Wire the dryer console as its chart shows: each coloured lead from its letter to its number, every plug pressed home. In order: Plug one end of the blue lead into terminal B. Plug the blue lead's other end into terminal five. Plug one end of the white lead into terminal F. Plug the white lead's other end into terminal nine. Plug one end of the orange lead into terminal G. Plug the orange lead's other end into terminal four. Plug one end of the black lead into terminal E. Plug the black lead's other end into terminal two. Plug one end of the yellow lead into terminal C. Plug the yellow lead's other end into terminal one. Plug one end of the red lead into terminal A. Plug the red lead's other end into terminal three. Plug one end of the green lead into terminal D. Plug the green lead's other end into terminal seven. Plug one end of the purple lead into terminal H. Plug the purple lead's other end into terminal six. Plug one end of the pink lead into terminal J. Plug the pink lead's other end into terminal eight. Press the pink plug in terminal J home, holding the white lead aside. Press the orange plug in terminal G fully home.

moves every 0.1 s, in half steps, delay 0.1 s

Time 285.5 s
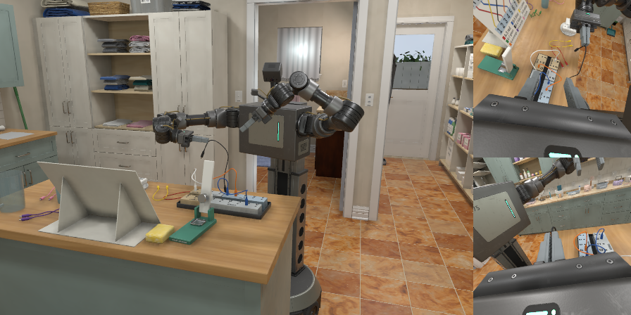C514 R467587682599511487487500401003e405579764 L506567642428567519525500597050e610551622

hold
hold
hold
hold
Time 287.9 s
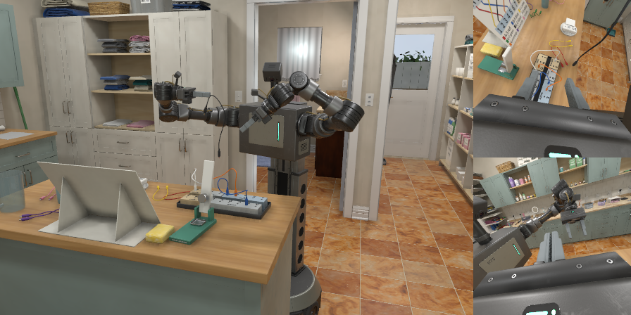C514 R471532672597503474474500403002e409563755 L506567642428567519525500597054e609551622

R524442446494526487500
R522454447495526489500
R521470449495524489500e508502483
R519480453495524489500e506510484
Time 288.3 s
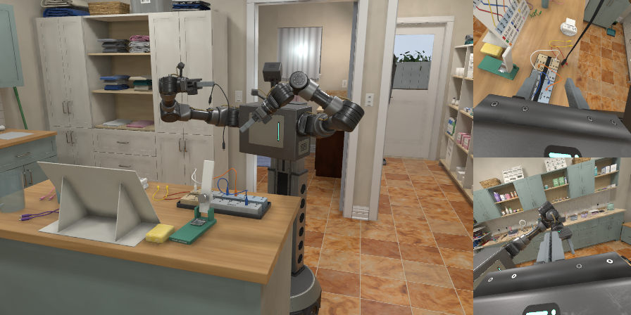C514 R476520661590494457457500410002e412562749 L506567642428567519525500597054e609551622

R515492459496520491500e506512484
R513498466497516493500
R511500476496512495500
R508498483497508497500
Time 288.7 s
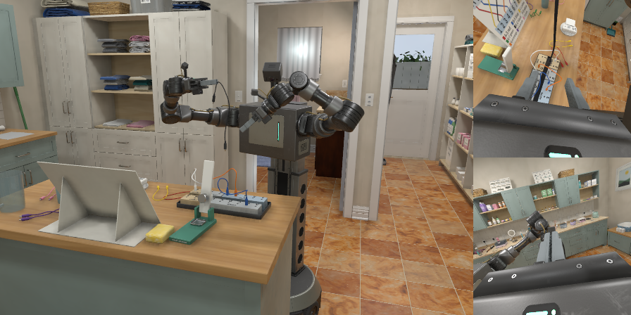C514 R480519653583488446446501416002e413563746 L506567642428567519525500597054e609551622

hold
hold
hold
hold
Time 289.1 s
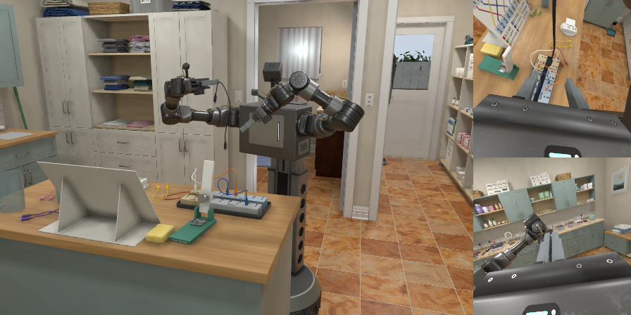C514 R480518651582486444444500417002e414564745 L506567642428567519525500597054e609551622

hold
R500502500
hold
hold
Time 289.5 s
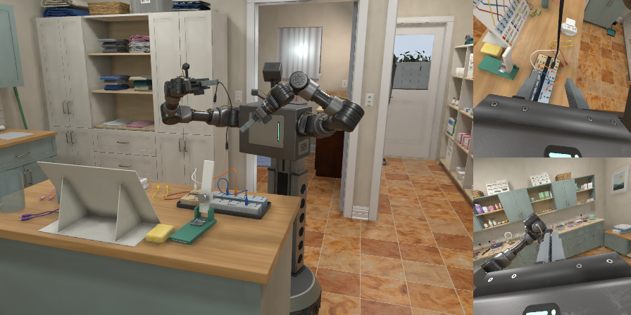C514 R480519651582487444444500417002e414564745 L506567642428567519525500597054e609551622

hold
hold
hold
hold
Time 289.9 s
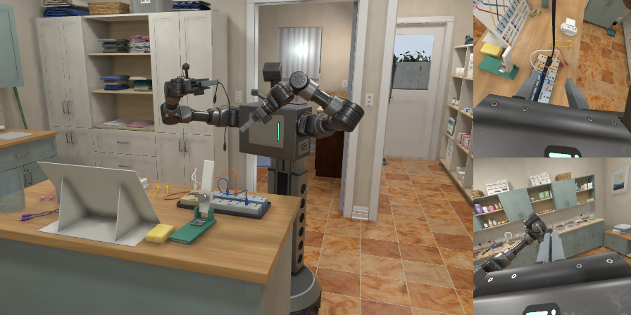C514 R480519651582487444444500417002e414564745 L506567642428567519525500597054e609551622

hold
hold
L492508501497500499500
L484518503494500496500
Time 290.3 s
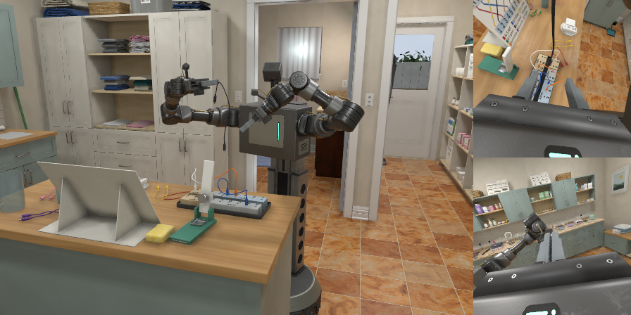C514 R480519651582487444444500417002e414564745 L506567642428567519525500597054e609551622

L465540504492500491500
L449558507490500487500
L436570508487500486500e427490503
L434566509487498486500e432480508
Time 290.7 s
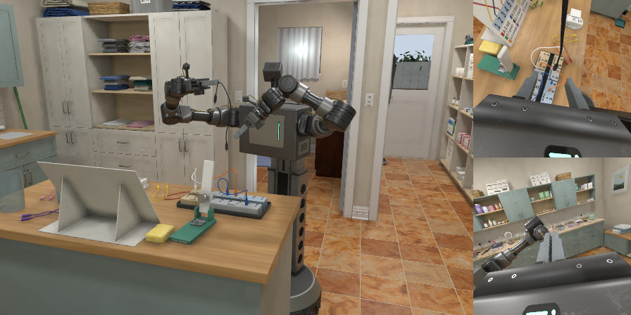C514 R480519651582487444444500417002e414564745 L498577643433573515526504597054e601551622

L442550508492498491500e439486509
L451534508
R503498501 L466522506
L482512504
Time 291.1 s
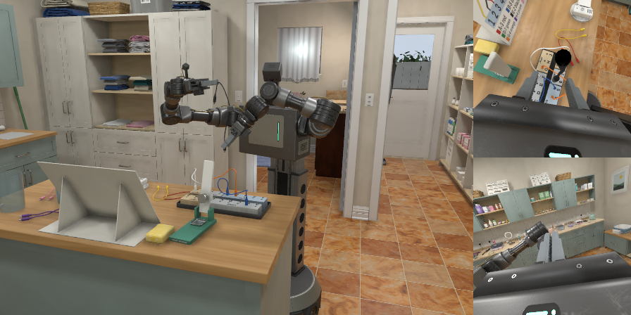C514 R480519651582486444444500417002e414564745 L486587645438578511525507596054e588549623

L494504501
hold
hold
hold
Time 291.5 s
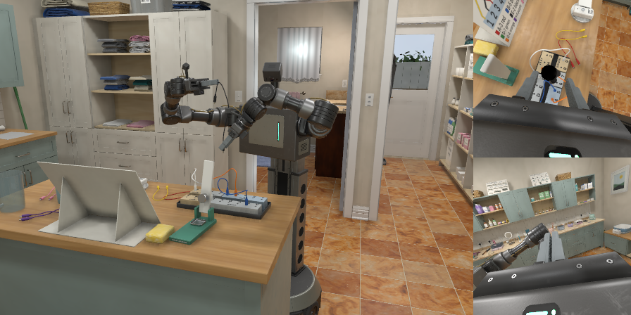C514 R480519651582487444444500417002e414564745 L485588645437577511525507597054e585550623

hold
hold
hold
hold
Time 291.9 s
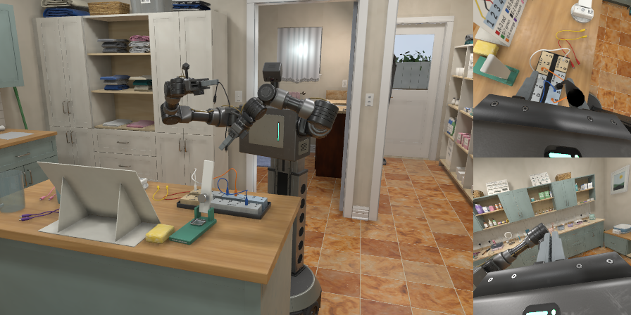C514 R480519651582487444444500417002e414564745 L485588645437577511525507597054e585550623

hold
hold
hold
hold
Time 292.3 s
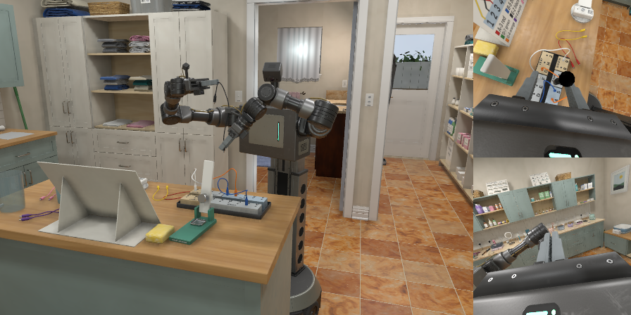C514 R480519651582487444444500417002e414564745 L485588645437577511525507597054e585550623

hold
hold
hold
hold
